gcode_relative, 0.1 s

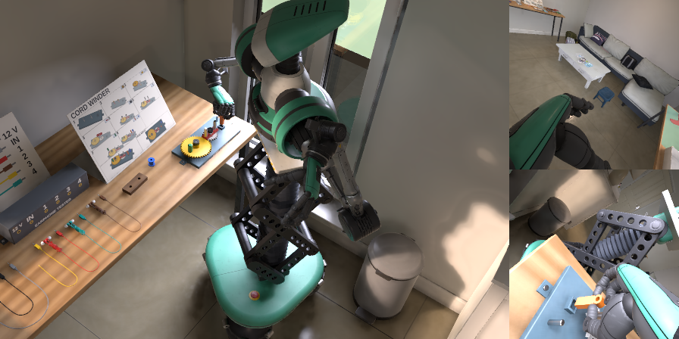R 107 -371 66, 25 28 -93, -60 79 8, 5, tips 18 32 106, 18 59 108, 7 45 64, -10 43 56, -22 42 51. L 221 502 569, 85 -1 -53, 8 -98 15, 96, tips 15 12 123, 21 -106 124, 4 -106 125, -13 -107 122, -28 -104 102. Base. Camera 621 1323 1613, -26 -65 -72, -95 30 8

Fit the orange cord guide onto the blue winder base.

T1 G91 G1 X0.5 Y0.8 Z-2.3 A-0.1 B0.0 C0.4 S1.3
